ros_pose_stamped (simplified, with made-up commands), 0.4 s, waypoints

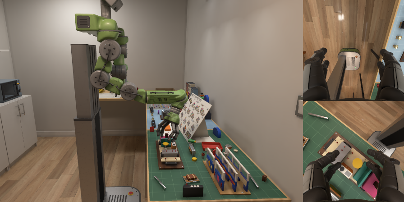R 387 -238 921, -36 -28 -89, -64 76 2, 68, tips 18 -42 147, 18 42 147, -18 42 147, -18 -42 147. L 68 548 1006, 0 -1 -100, 100 1 0, 126, tips 18 74 147, 18 -74 147, -18 -74 147, -18 74 147. Base. Camera 267 -1334 1407, 3 97 -24, 100 -3 0
right_pose: {position: {x: 0.3870, y: -0.2376, z: 0.9206}, orientation: {x: 0.336, y: -0.912, z: 0.072, w: 0.225}}
right_gripper: {position: 0.0680}
right_thumb: {thumb_x: 0.0181, thumb_y: -0.0422, thumb_z: 0.1469}
right_index: {index_x: 0.0184, index_y: 0.0418, index_z: 0.1467}
right_middle: {middle_x: -0.0184, middle_y: 0.0415, middle_z: 0.1469}
right_ring: {ring_x: -0.0184, ring_y: -0.0417, ring_z: 0.1470}
left_pose: {position: {x: 0.0684, y: 0.5485, z: 1.0055}, orientation: {x: 0.702, y: 0.712, z: -0.002, w: 0.002}}
left_gripper: {position: 0.1261}
left_thumb: {thumb_x: 0.0184, thumb_y: 0.0740, thumb_z: 0.1466}
left_index: {index_x: 0.0184, index_y: -0.0741, index_z: 0.1465}
left_middle: {middle_x: -0.0184, middle_y: -0.0741, middle_z: 0.1465}
left_ring: {ring_x: -0.0184, ring_y: 0.0741, ring_z: 0.1465}
base: {forward: 0.0000, left: 0.0000, turn_left: 0.000}

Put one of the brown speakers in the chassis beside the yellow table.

right_pose: {position: {x: 0.3979, y: -0.1783, z: 0.9402}, orientation: {x: 0.572, y: -0.785, z: 0.139, w: 0.195}}
right_thumb: {thumb_x: 0.0181, thumb_y: -0.0424, thumb_z: 0.1469}
right_index: {index_x: 0.0184, index_y: 0.0417, index_z: 0.1466}
right_middle: {middle_x: -0.0184, middle_y: 0.0419, middle_z: 0.1469}
right_ring: {ring_x: -0.0184, ring_y: -0.0420, ring_z: 0.1470}
left_pose: {position: {x: 0.0683, y: 0.5485, z: 1.0055}, orientation: {x: 0.702, y: 0.712, z: -0.001, w: 0.002}}
base: {forward: 0.0000, left: -0.0001, turn_left: 0.000}
